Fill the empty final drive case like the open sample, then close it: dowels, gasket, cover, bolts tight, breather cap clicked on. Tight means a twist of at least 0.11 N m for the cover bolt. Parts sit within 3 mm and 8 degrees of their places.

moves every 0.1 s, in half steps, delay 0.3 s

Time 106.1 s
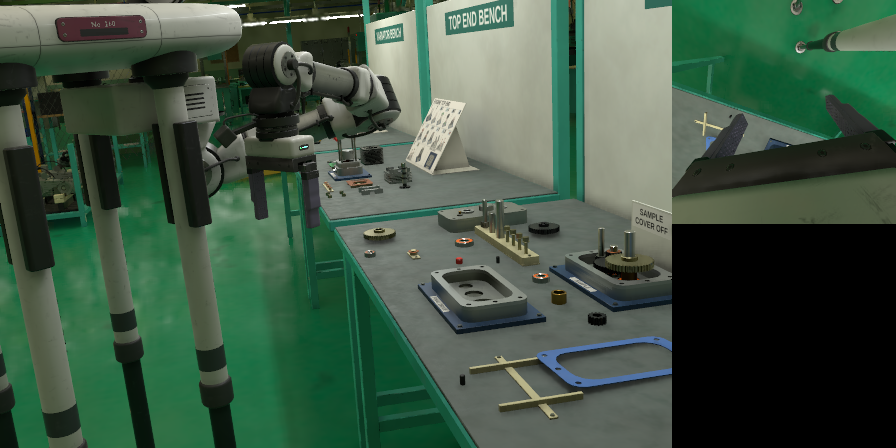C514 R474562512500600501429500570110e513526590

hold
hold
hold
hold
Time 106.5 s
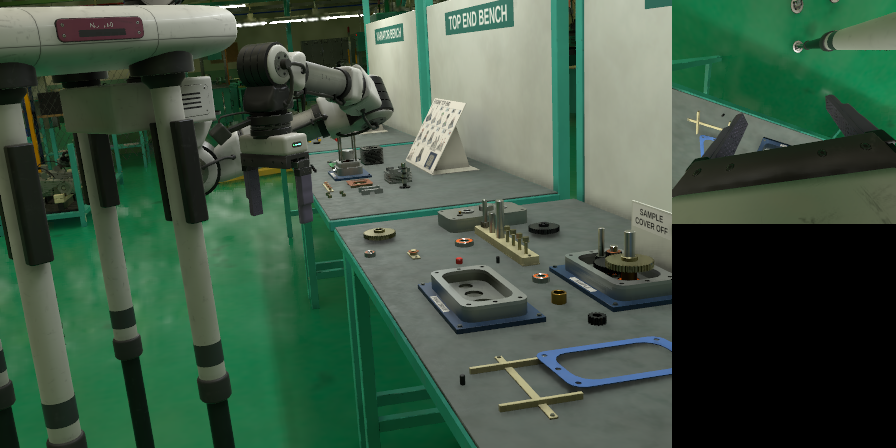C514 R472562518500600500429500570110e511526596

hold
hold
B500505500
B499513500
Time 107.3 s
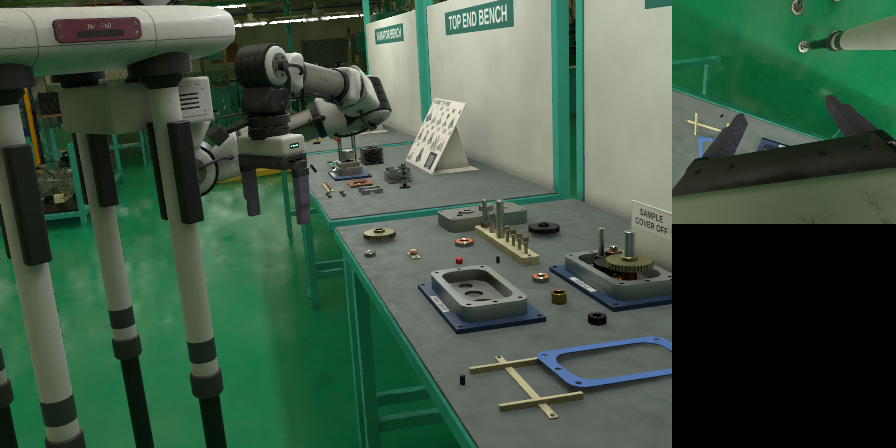C514 R470562519500600500429500570110e509526597

hold
hold
hold
hold
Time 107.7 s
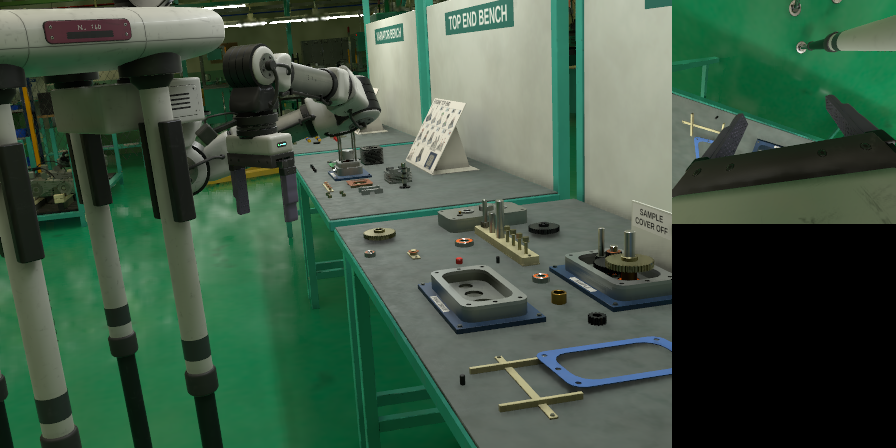C514 R466562522500600500429500570110e505526601

hold
hold
B501502495
B503506487
B506510477
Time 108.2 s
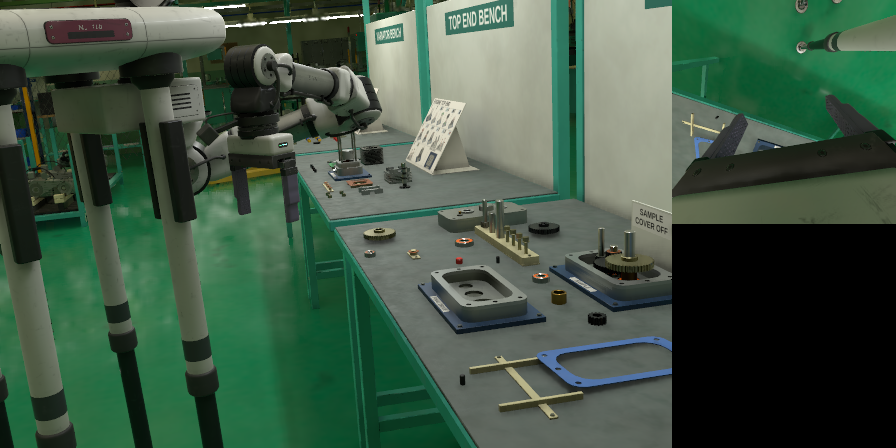C514 R466562522500600500429500570110e505526600

B508513469
B511516461
B513519453
B515522445
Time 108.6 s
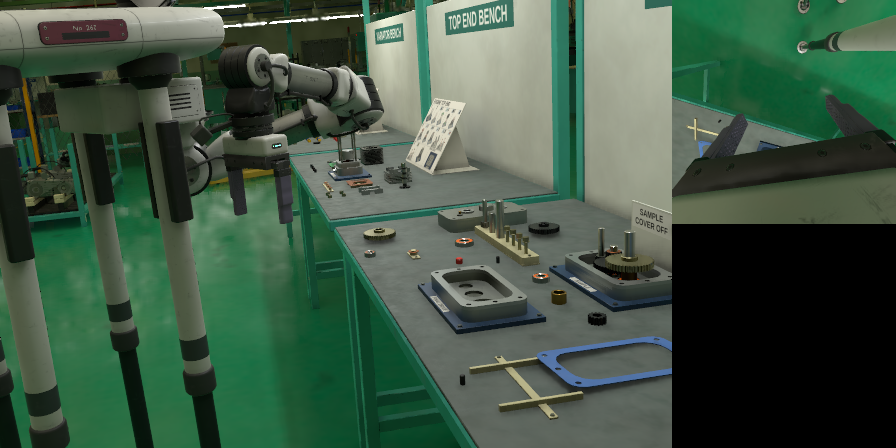C514 R463562521500600500433500574110e507526597

B516525439
B517527434
B519528430
B521530426
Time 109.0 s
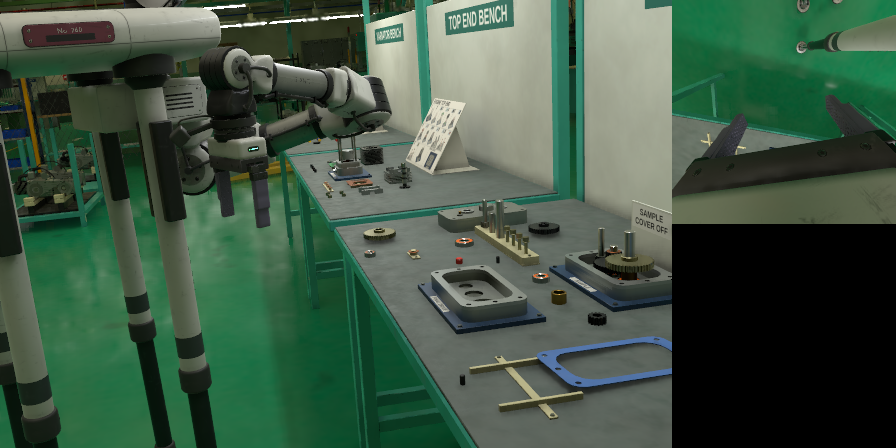C514 R455562518500600500446500584110e510526586

B522531423
B522532422
B522532421
B521531421
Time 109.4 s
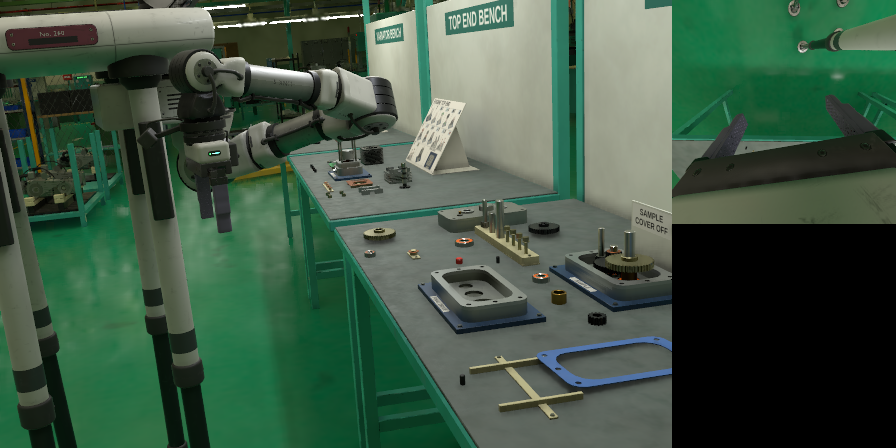C514 R443562517500600500466500594110e512526571

B521531422
B521530425
B520529429
B518527433
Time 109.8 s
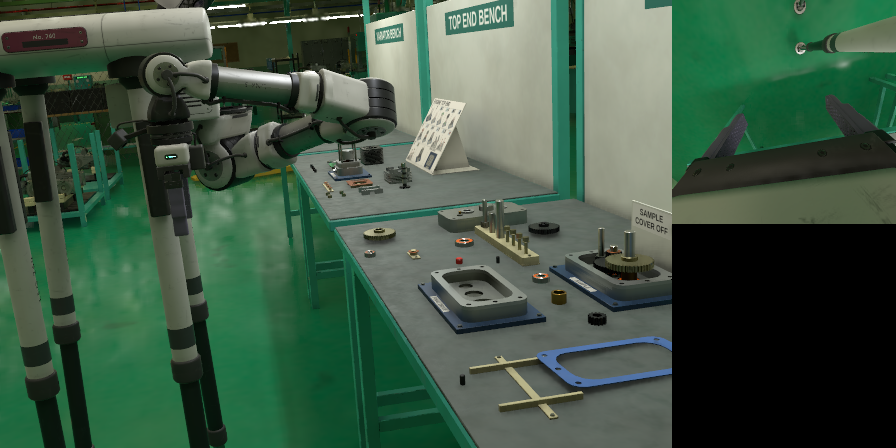C514 R432562518500600500486500599110e511526559

B517525438
B515523444
B513520451
B511517459
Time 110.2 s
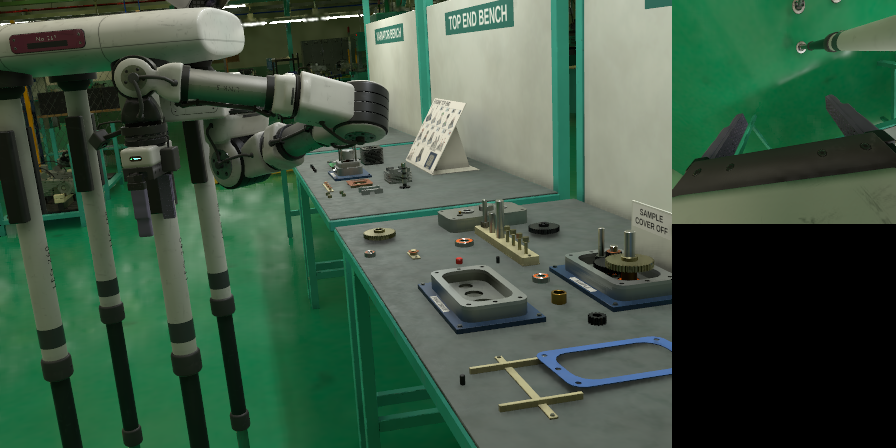C514 R420562522500600500510500600110e506526541

B509514467
B506510475
B504506483
hold
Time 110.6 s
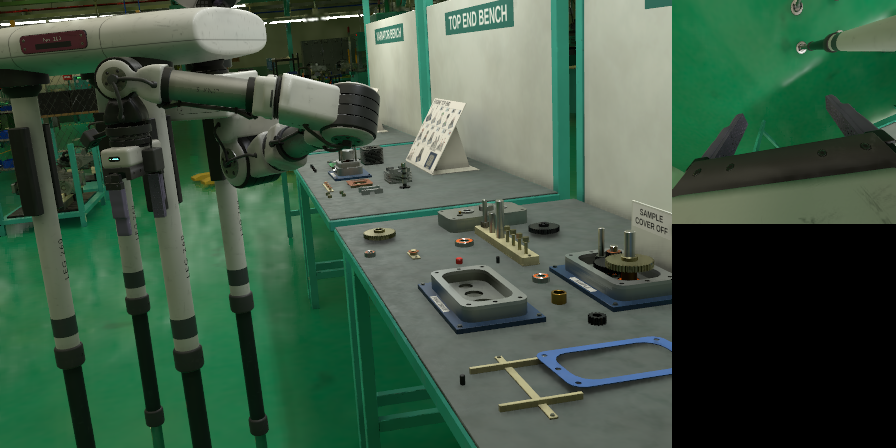C514 R415562525500600500521500598110e502526535

hold
hold
hold
hold
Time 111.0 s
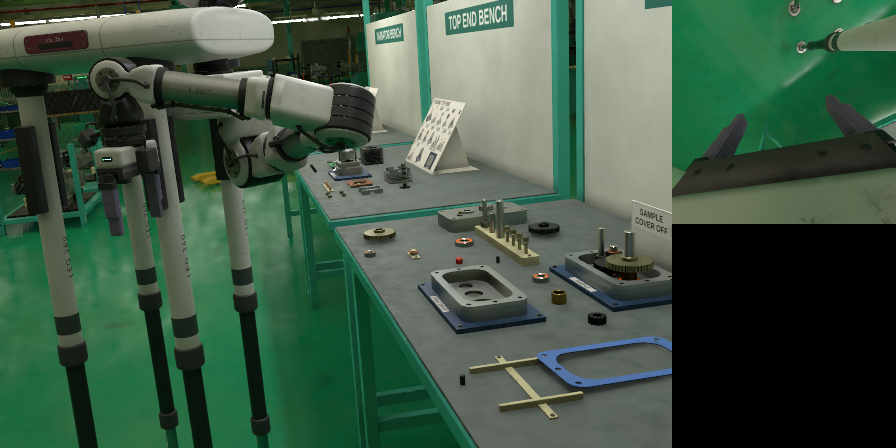C514 R413562526500600500525500597110e500526532

E513499
E540498
E574497
E605495
E623494
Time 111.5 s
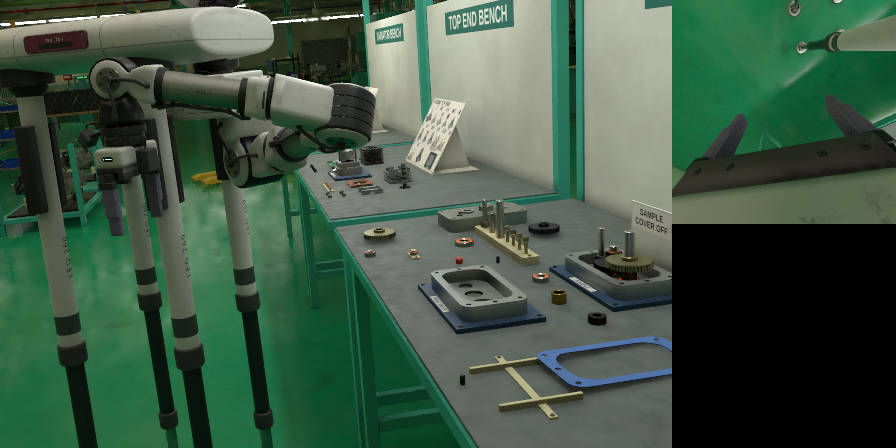C514 R413562526500600500525500597110e500526532

E624494
E609495
E578496
hold
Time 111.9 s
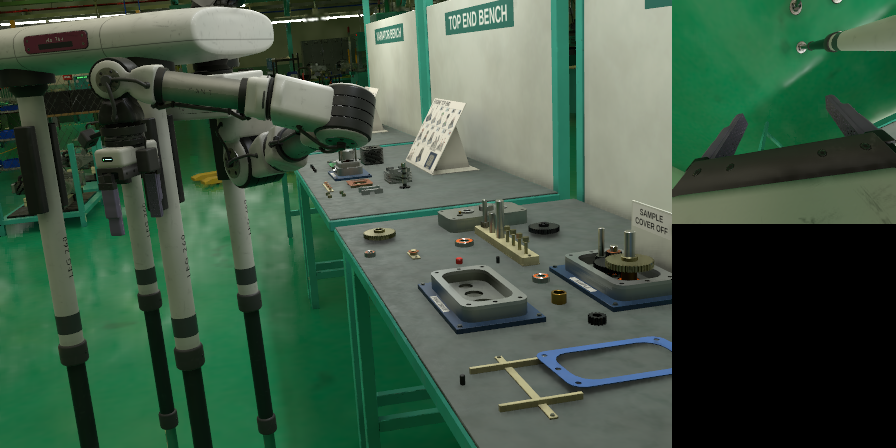C514 R413562526500600500525500597110e500526532

hold
hold
hold
hold
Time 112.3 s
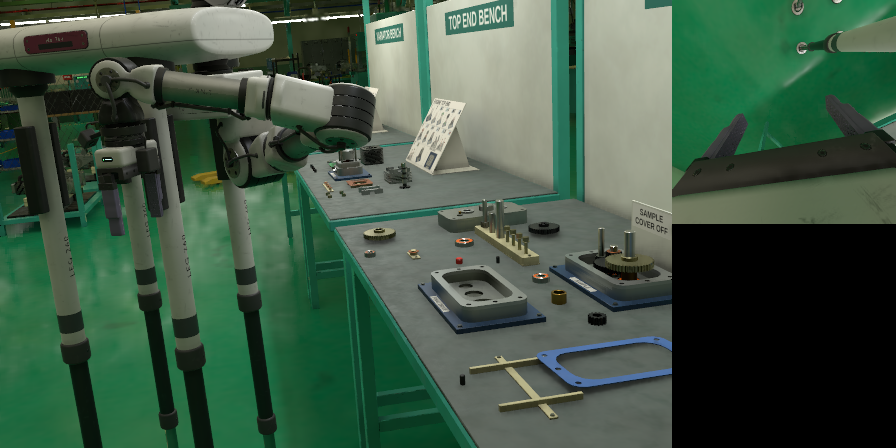C514 R413562526500600500525500597110e500526532

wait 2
B503498500
B512494500
B521489500
B523489500
B514493500
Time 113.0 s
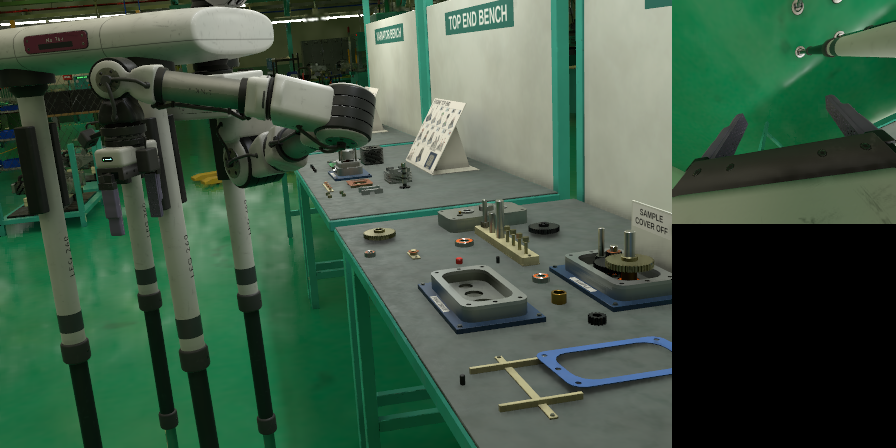C514 R413562526500600500525500597110e500526531

hold
hold
hold
hold
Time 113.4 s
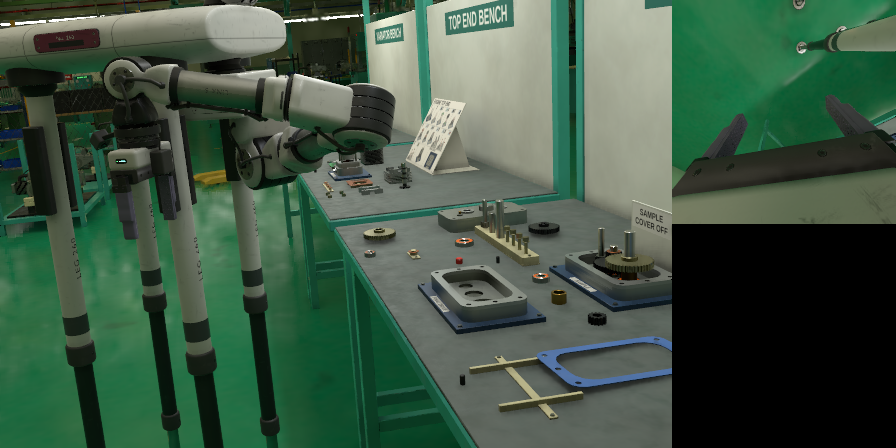C514 R421562520500600500525500597110e507526525

hold
hold
hold
hold
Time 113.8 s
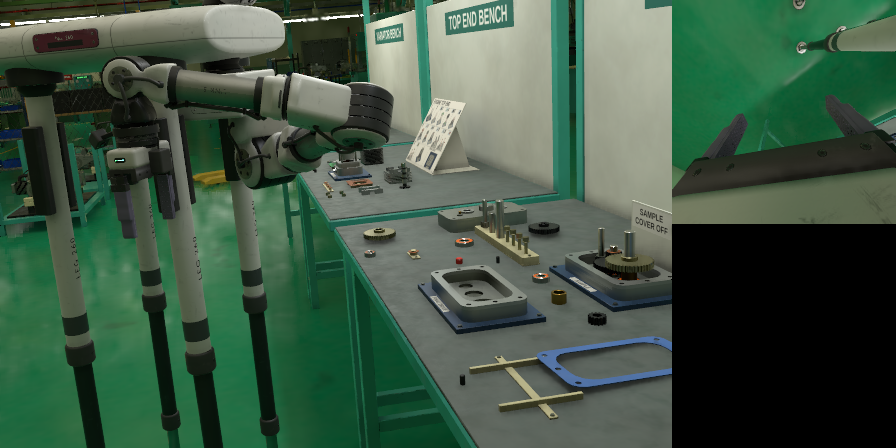C514 R420562520500600500525500597110e507526526

B498501500
B489505500
B480509500
B478510500
B486506500
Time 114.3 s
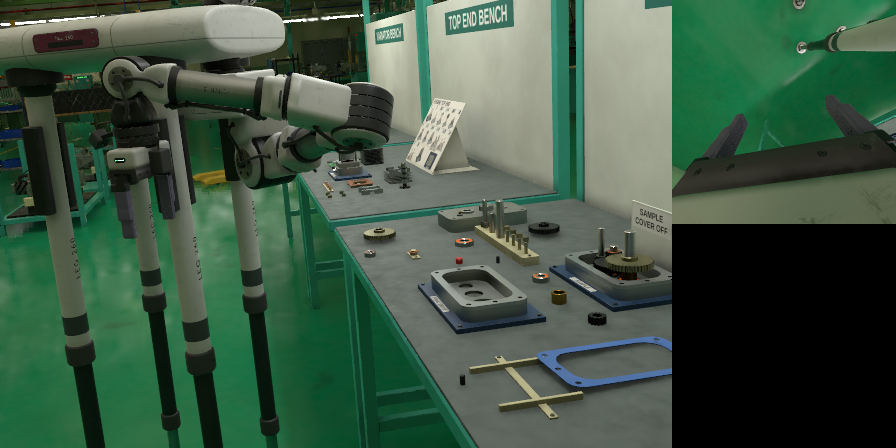C514 R420562520500600500525500597110e507526526

hold
hold
hold
hold
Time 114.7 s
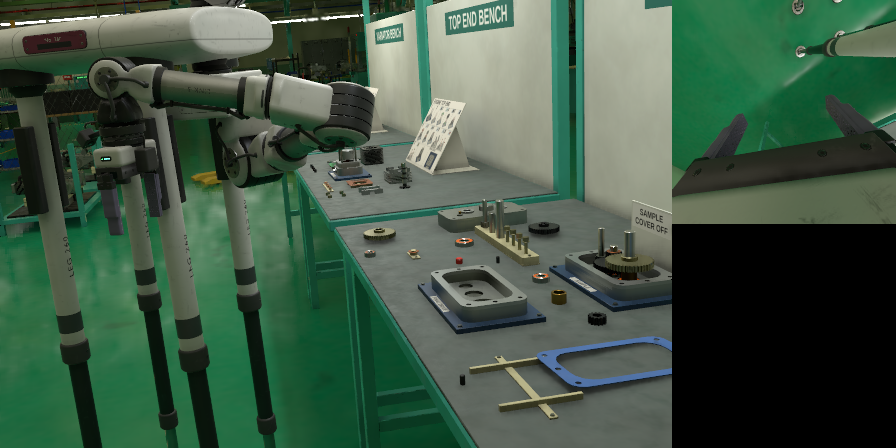C514 R412562526501600500525500597110e500526531

hold
hold
hold
hold
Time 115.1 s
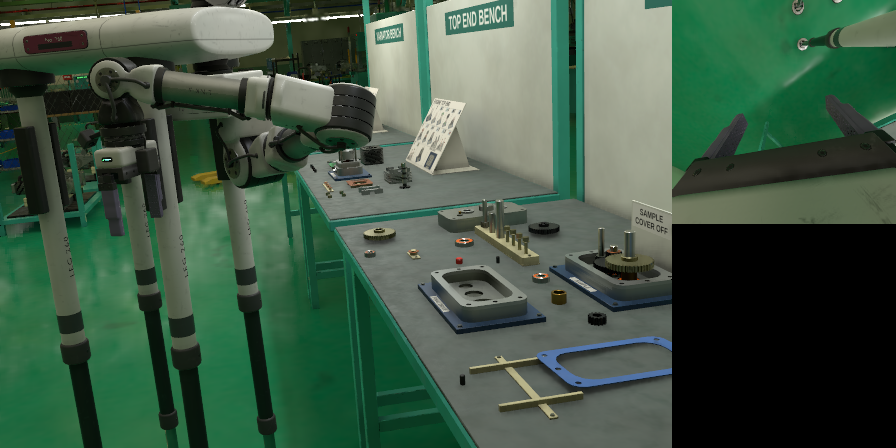C514 R413562526500600500525500597110e500526531

B498501500
B490505500
B481510500
B479512500
B487508500
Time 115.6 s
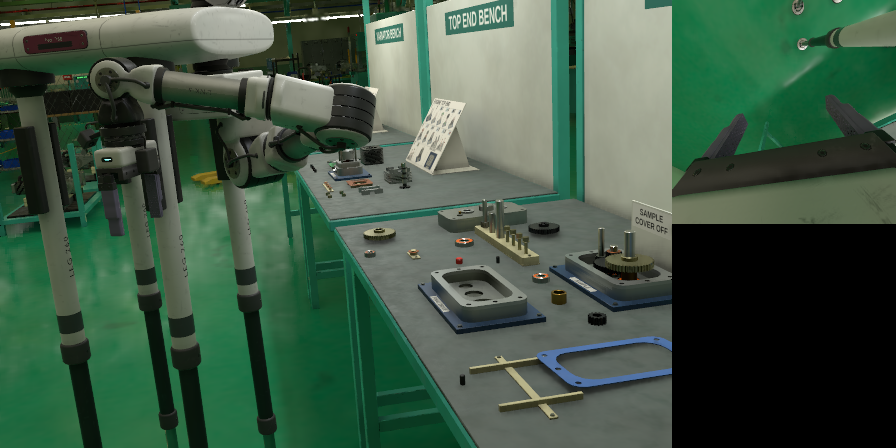C514 R413562526500600500525500597110e499526532

hold
hold
hold
hold
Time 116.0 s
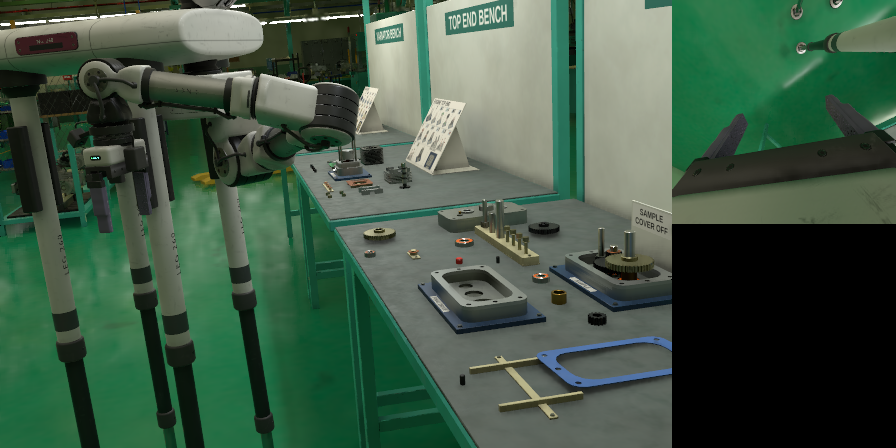C514 R406562532501600500525500597110e494526537

hold
hold
hold
hold
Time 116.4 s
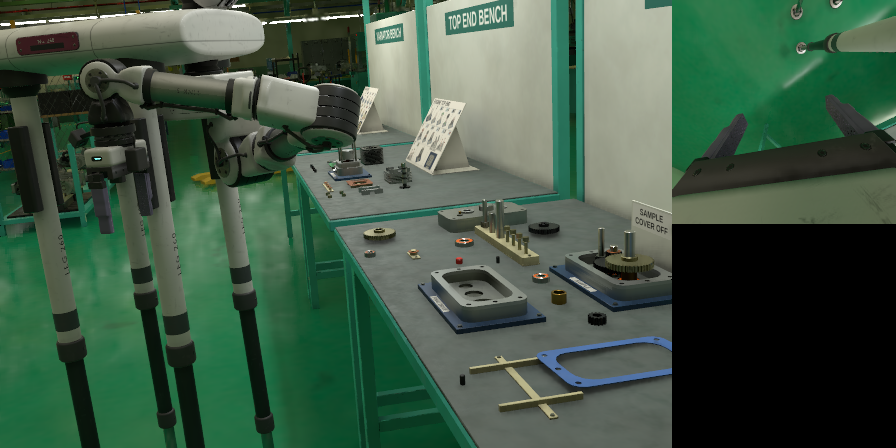C514 R407562531500600500525500597110e494526537

B502499500
B511495500
B521491500
B524490500
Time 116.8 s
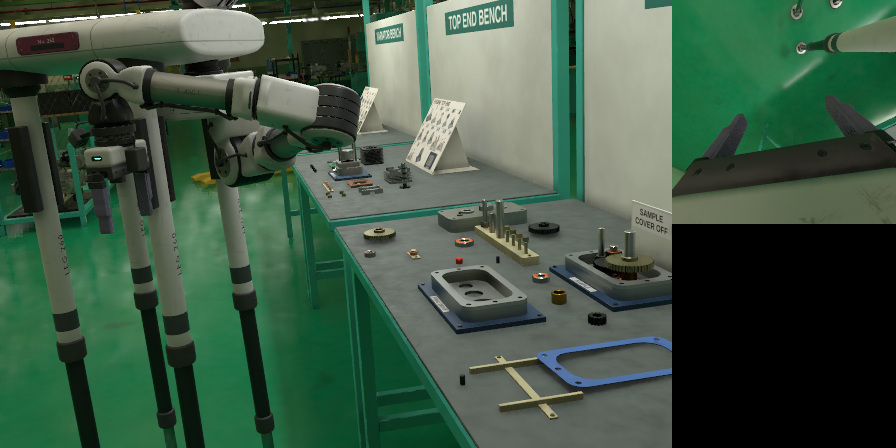C514 R407562531500600500525500597110e494526537

B516494500
hold
hold
hold
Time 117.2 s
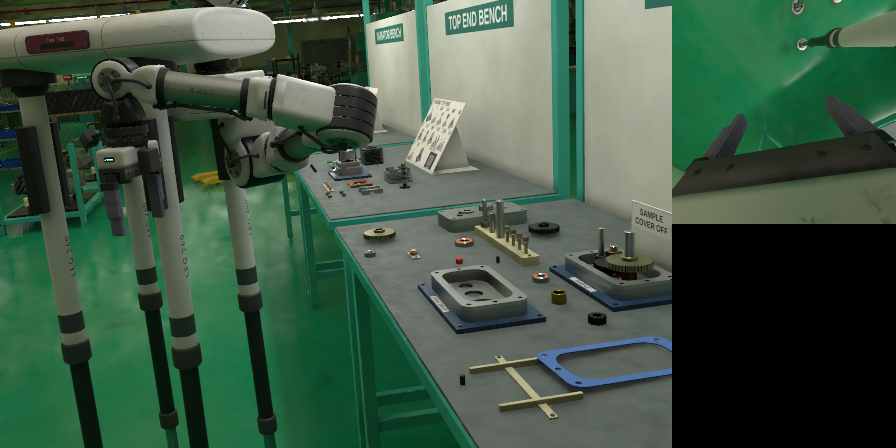C514 R415562525500600500525500597110e500526532

hold
hold
hold
hold
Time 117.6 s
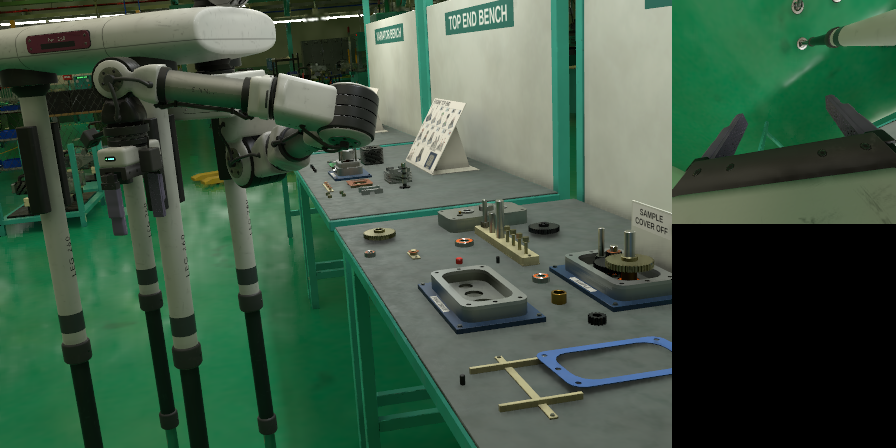C514 R414562526500600500525500597110e502526531

hold
B498501500
B490504500
B480508500
B477510500
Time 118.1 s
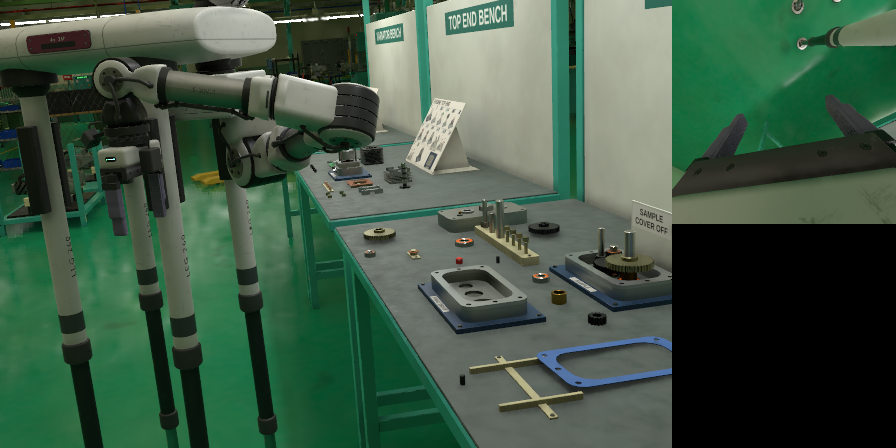C514 R414562526500600500525500597110e502526531

B484507500
hold
hold
hold
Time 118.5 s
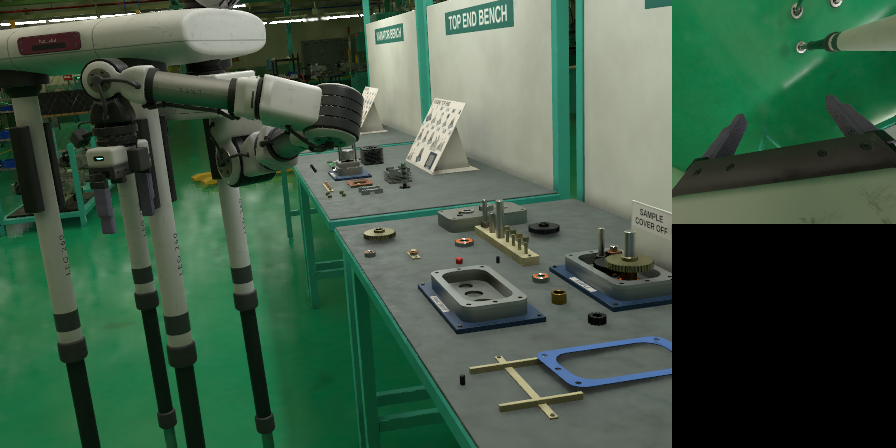C514 R407562531501600500525500597110e496526536

hold
hold
hold
hold
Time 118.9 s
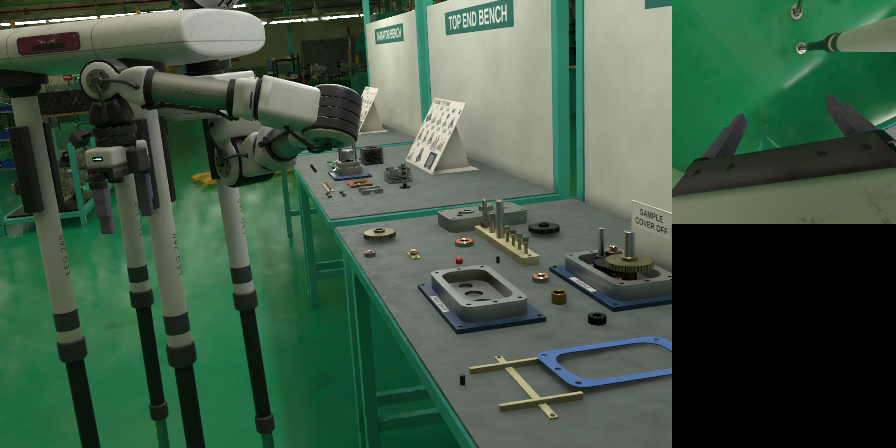C514 R407562531500600500525500597110e495526537

hold
B499501500
B492504500
B482509500
B478511500
